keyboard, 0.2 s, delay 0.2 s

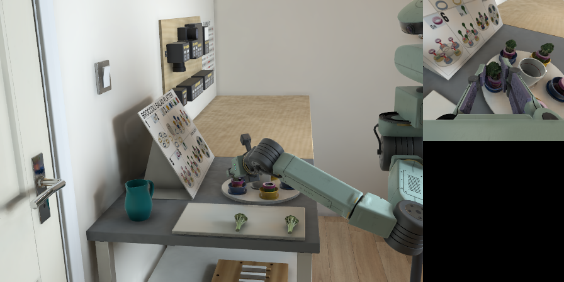R 59 467 1354, -26 45 85, 95 -1 30, 29. Base. Camera 545, -1 26 96, 100 3 0

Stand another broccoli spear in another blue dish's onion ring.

> z16
